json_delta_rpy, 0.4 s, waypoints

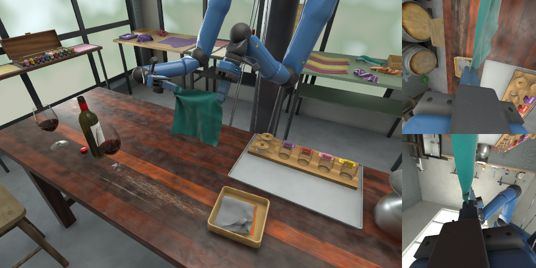R 500 -182 328, 2 100 -3, -94 0 -35, 2. L 495 39 348, 47 -1 -88, -88 -1 -47, 2. Base. Camera 1130 426 724, -64 -49 -59, -60 80 -1

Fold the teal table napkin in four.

{"right": {"position": {"x": 23.4, "y": -8.5, "z": 1.3}, "rotation": {"roll": -1.1, "pitch": -0.7, "yaw": -0.2}, "grip": 0.05}, "left": {"position": {"x": 23.1, "y": -7.4, "z": 1.5}, "grip": 0.06}, "base": {"forward": 0.0, "left": -0.1, "turn_left": 0.0}}
